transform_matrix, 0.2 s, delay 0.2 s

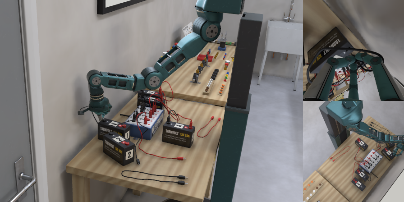R 505 201 142, 11 -67 -74, 26 -70 67, 4, tips 0 -3 149, 13 7 153, -11 6 152. Base. Camera -135 1632 888, 25 -89 -39, -95 -29 6
matrix: 0.958 0.264 0.109 0.505 0.268 -0.697 -0.665 0.201 -0.100 0.667 -0.739 0.142; gripper: 0.004; thumb: 0.000 -0.003 0.149; index: 0.013 0.007 0.153; middle: -0.011 0.006 0.152
base: 0.000 0.000 0.000

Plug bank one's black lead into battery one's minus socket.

matrix: 0.958 0.264 0.110 0.506 0.269 -0.697 -0.665 0.204 -0.099 0.666 -0.739 0.141; gripper: 0.000; thumb: 0.000 0.001 0.146; index: -0.007 -0.004 0.141; middle: 0.007 -0.003 0.141
